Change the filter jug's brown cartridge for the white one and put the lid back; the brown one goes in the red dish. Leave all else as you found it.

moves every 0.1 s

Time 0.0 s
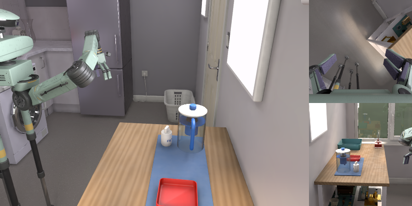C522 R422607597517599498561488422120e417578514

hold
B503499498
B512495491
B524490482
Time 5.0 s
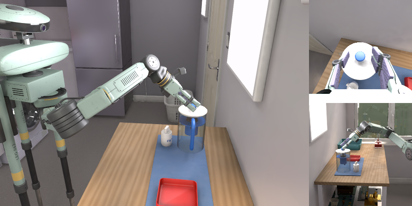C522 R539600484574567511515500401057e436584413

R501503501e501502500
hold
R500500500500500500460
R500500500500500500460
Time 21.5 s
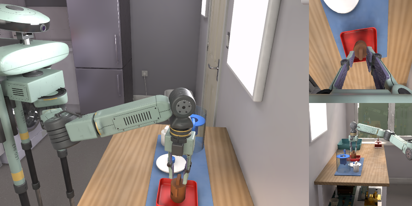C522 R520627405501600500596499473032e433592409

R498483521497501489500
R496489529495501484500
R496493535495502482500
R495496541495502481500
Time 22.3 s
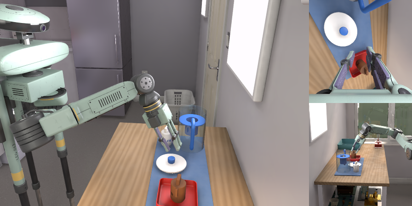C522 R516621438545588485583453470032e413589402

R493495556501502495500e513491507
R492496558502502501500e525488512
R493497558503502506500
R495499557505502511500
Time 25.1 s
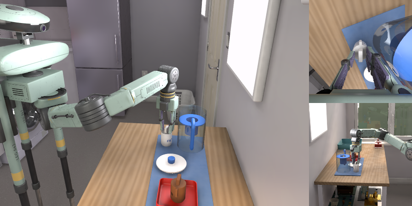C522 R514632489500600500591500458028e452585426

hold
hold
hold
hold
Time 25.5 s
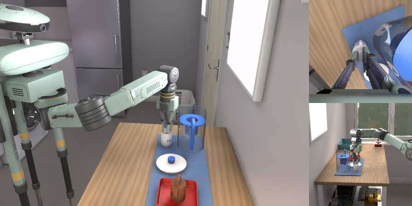C522 R514632489500600500591500458012e452585426

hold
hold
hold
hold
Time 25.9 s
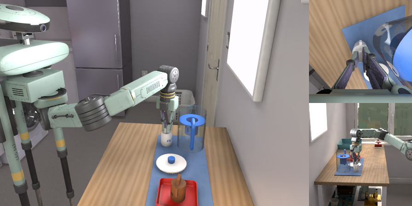C522 R514632489500600500591500458011e452585426

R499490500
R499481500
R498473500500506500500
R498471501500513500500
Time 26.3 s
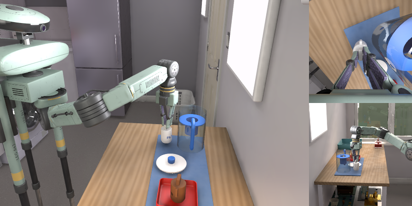C522 R513624489500600500589500454012e451582427

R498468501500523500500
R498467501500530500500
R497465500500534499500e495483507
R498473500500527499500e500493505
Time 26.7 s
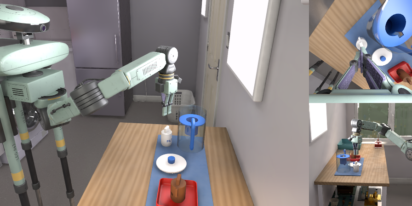C522 R512611490501600500562499422000e448574430

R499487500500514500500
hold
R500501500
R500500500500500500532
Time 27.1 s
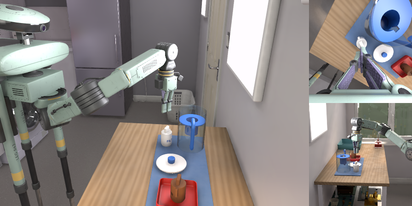C522 R512609490501600500557499417000e449573430

R500502500500498500500
R500505500500495500500
R501510500500490500500
R502514499500486500500
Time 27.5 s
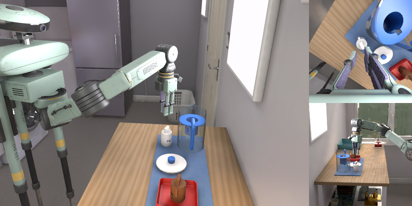C522 R513612490501600500564499423025e449575430

R502517499500483500500
R501518499500481500500
R501517500500481501500
R501518500500482501500
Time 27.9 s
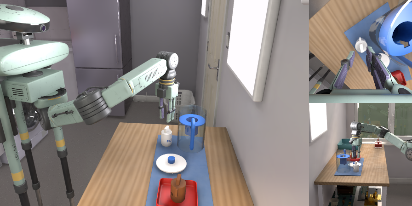C522 R513619489500600500582500442032e451580428

R502518500500485500500
R502518499500490500500
R501519499500495500500
R501521500
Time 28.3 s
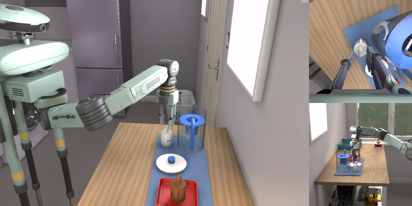C522 R514626489500600500588500453032e452585426

R501519500
R501517500
R500511500
hold
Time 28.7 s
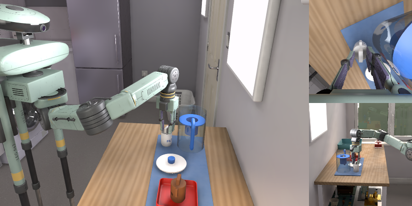C522 R514632489500600500588500453032e453588425

hold
R500500499500500500468
hold
R500500500
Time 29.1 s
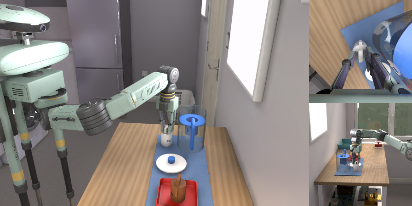C522 R514632489500600500588500453024e453588425

hold
hold
hold
hold
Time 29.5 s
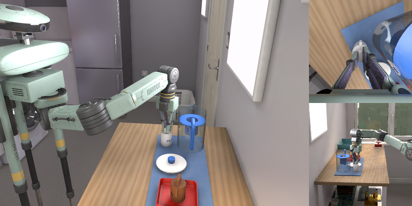C522 R514632489500600500588500453012e453588425

hold
hold
hold
R499491500
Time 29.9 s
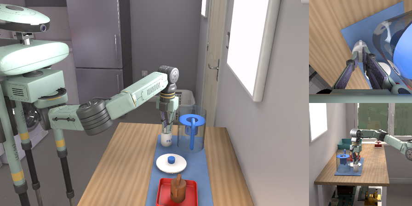C522 R514632489500600500588500453011e453588425

R499481500500501500500
R498473500500506500500
R498471501500512500500
R498468501500522500500
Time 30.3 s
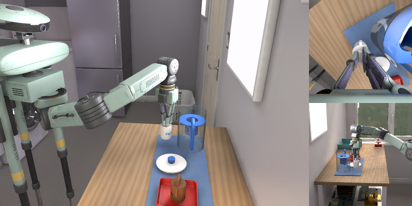C522 R513622489500600500582500443011e452583427

R498466501500529499500
R497465500500533499500
R497465500500534499500
R498464500500534500500e492477510
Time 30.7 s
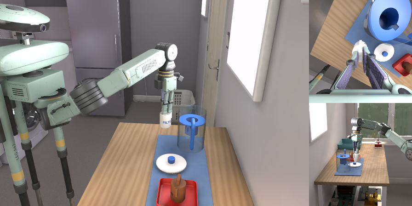C522 R512607489501600500548499412011e448573430

R498465501500534500500e498487509
R497465501500534500500e499488510
R498466500500534499500e496484510
R499466500500534497500e496487508
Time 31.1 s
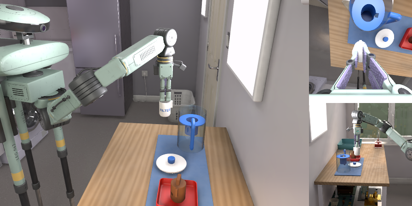C522 R511593489502600500501500400011e447567434

R501468500501534494500e495488507
R505474499501532492500e496492505
R511478498501532492500e500495506
R517483497502534493500e506498508
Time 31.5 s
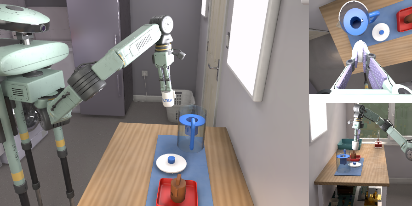C522 R514582489512599498456504410011e446563437

R523490496503534495500e509500511
R529496495504533496500e511501512
R533499495505533496500e512502513
R534502495505533495500e512502513
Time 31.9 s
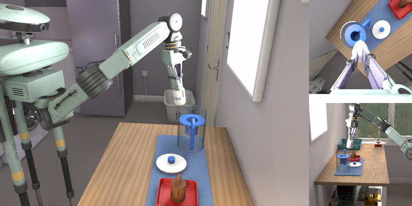C522 R526581487516599498420512441011e451563442

R533504494505533495500e511503514
R529508495505533498500
R524512496506532503500
R519517497505530508500
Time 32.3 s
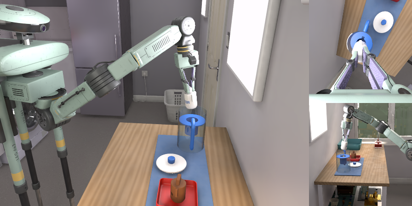C522 R537585485514599498402513483011e456565449

R514520498505527511500
R509519499503521510500
R506514499502515508500
hold
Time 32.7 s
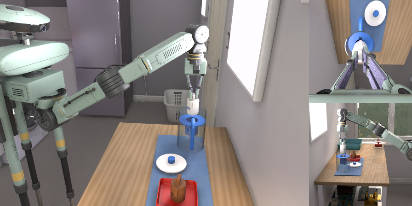C522 R541591485500600500401500511011e463569458

R501502500
hold
R500500500500500500500
R500501500
R500507500
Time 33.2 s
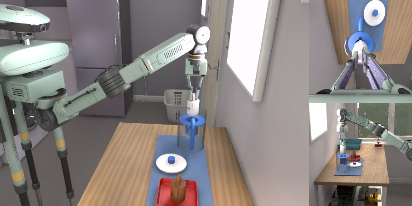C522 R541592485500600500401500511011e464570459

R500514500
R500517500
R500515500
R500513500500499500500
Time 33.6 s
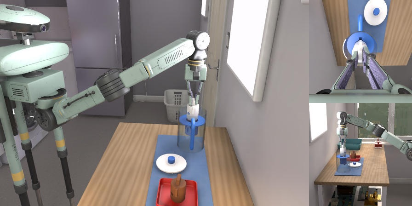C522 R541598485500600500401500511011e464572454

R500513500
R500514500
R500513500
R501518500
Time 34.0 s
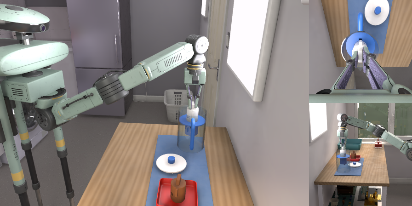C522 R541601485501600500401501511011e463573452

R501521499
R501522499
R501521499
R501522499
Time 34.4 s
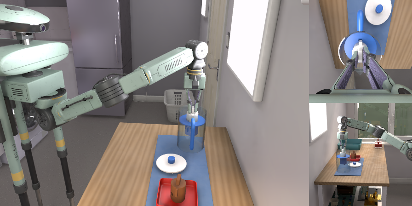C522 R541607485501600500401501511011e463576449

R501522499
R501522500
R501521499
R501521499
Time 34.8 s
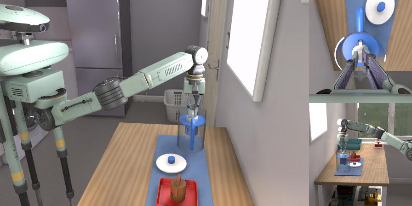C522 R541612485501600500401501510011e463578447

R501521499
R501516500
hold
hold
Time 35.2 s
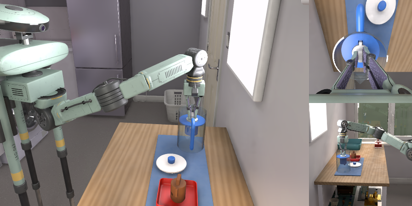C522 R541614485501600500401501511011e463579446

R501511499
R501506499
R501504499
R501502499500500501521
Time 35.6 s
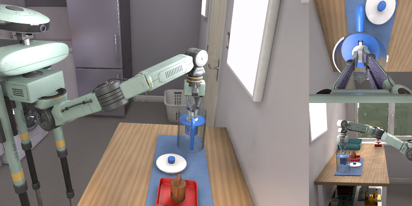C522 R541614485500600500401500511011e463578447

hold
hold
hold
hold
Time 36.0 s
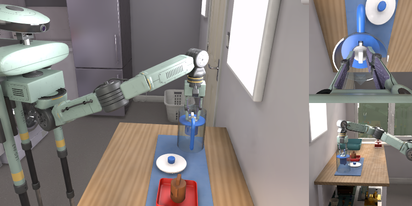C522 R541614485500600500401500511032e464579447

hold
R500498500
R500491500
R500481500500499499500
R499469500499492495500
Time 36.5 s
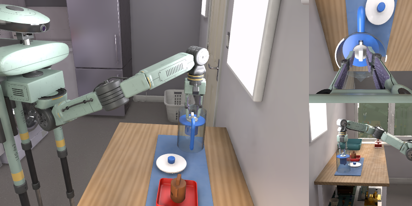C522 R541611485500600500401500510032e463577448

R498461497497484491504
R491465488494477487500
R483477477492473485506e468489461
R475490468490473486500e464505447
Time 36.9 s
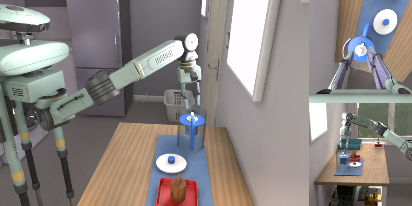C522 R538597480518598495403516480039e455570440

R472498464489474487500e462513446
R473508466488475487500e458516449
R475518467486473487504
R478529472484474488500
